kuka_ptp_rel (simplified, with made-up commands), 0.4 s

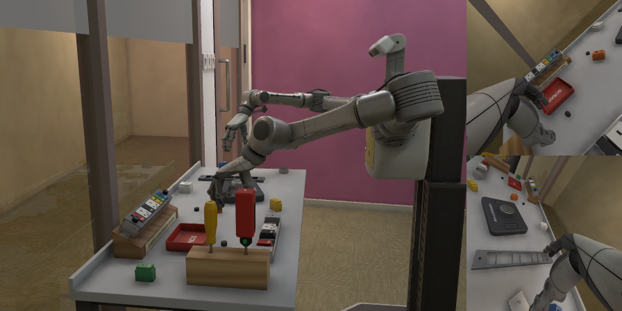R joints 58 75 -47 104 98 -60 -13, 656 -325 933, 0 0 -100, 61 79 0, 104, tips 9 -10 133, 26 112 135, 7 113 135, -11 44 72. L joints 81 110 -95 125 79 -35 30, 534 500 934, 0 0 -100, -98 18 -1, 54, tips 13 -16 134, 26 -86 135, 7 -86 136, -11 -44 71. Torso joints 615. Base. Camera 324 1680 1325, 17 -96 -21, -99 -17 -2

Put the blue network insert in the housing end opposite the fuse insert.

R: PTP_REL {A1 0.24, A2 -5.35, A3 0.43, A4 -16.47, A5 2.95, A6 -3.16, A7 -14.05}
R: GRIP(75.7)
R: SET_thumb({thumb_x 2.6, thumb_y 14.1, thumb_z 0.5})
R: SET_index({index_x -0.1, index_y -14.0, index_z 0.1})
R: SET_middle({middle_x -0.1, middle_y -13.6, middle_z -0.1})
L: GRIP(53.7)
